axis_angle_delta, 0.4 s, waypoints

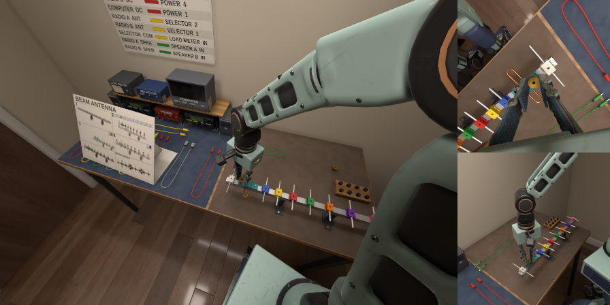R 272 309 133, 0 0 -100, 20 98 0, 22. Head 33 52. Camera -17 176 676, 52 34 -78, 55 -84 0

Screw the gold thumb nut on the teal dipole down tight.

position: 0.1 0.1 0.1; rotation: 0.01 0.00 -1.00 52.3; gripper: 1.5
head: -0.2 0.0
